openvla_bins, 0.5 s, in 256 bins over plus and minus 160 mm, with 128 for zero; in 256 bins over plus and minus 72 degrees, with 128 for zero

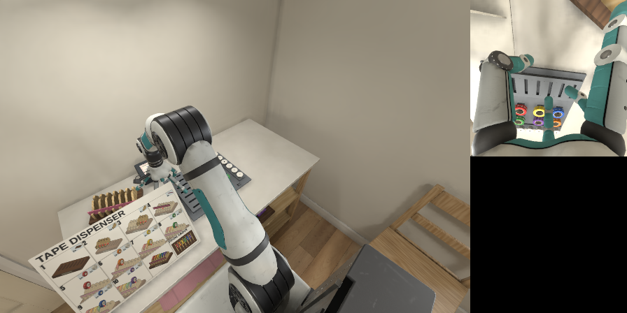R -332 138 899, 0 74 67, 8 -67 74, 70, tips 0 -52 147, 111 -36 131, 23 31 141, -23 32 142, -113 -36 129. Base. Camera 1599, 0 -74 -68

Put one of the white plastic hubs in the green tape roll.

195 114 151 128 139 138 71 128 143 117 128 128 128 125 124 125 131 124 124 128 128 128 128 128 128
